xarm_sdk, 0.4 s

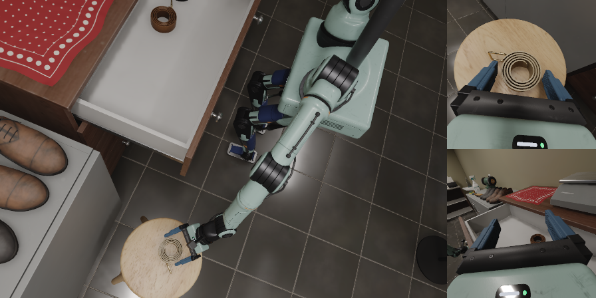R 343 -7 1046, 66 75 -7, 75 -66 4, 94. L 155 726 490, 54 52 -66, 69 -72 0, 94. Camera 203 819 1789, -6 -37 -93, -92 -35 19
right.set_servo_cartesian([342.8, -6.6, 1046.5, 151.4, -85.5, 77.2])
right.set_gripper_position(850)
left.set_servo_cartesian([155.3, 726.2, 490.1, -179.9, -49.0, 43.9])
left.set_gripper_position(850)

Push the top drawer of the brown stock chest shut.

right.set_servo_cartesian([343.0, -6.7, 1046.2, 151.5, -85.5, 77.1])
left.set_servo_cartesian([134.3, 689.4, 581.0, -179.8, -49.0, 40.7])
